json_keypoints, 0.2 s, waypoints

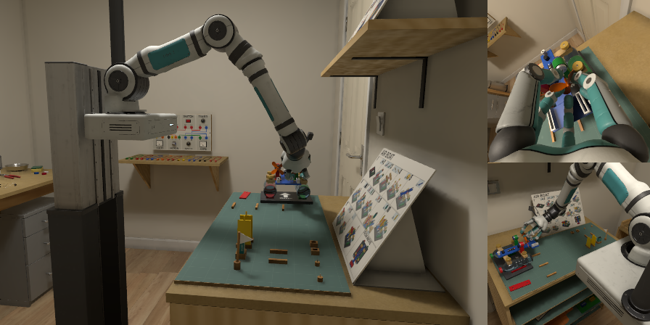R 642 194 1017, 8 86 -51, 8 -52 -85, 41, tips 0 -29 147, 17 -5 150, 17 23 146, -17 23 146, -15 -3 149. Base. Camera 601 -1149 1245, -12 98 -15, 99 12 1
{"arm": {"points": [631.8, 91.5, 1078.0, 639.4, 210.0, 1042.7, 644.3, 178.4, 990.7], "thumb": [0.0, -28.5, 146.5], "index": [16.5, -5.1, 149.6], "middle": [17.1, 23.1, 146.3], "ring": [-17.0, 22.7, 146.1], "little": [-15.4, -3.5, 148.8]}, "base": [0.0, 0.0, 0.000]}

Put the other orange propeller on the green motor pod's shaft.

{"arm": {"points": [631.9, 96.8, 1074.1, 639.4, 215.8, 1040.5, 643.6, 184.5, 987.4], "thumb": [0.0, -28.2, 146.1], "index": [10.8, -5.2, 147.4], "middle": [17.1, 23.1, 146.2], "little": [-11.1, -2.5, 147.1]}, "base": [-0.1, 0.0, 0.000]}
